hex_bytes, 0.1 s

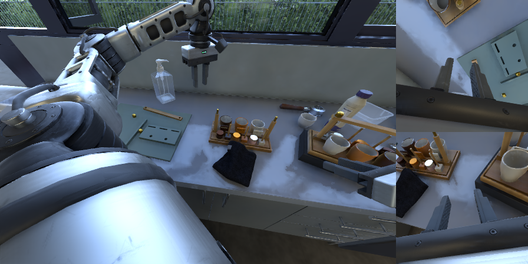R 377 315 191, -19 58 80, 97 0 23, 41. L 8 221 487, 1 100 2, -86 2 -51, 30. Base. Head 48 45. Camera 439, 0 71 71, 100 0 0

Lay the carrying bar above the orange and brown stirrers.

800800800800800800A096FA8AE8027FF80F741BA6800800800800800
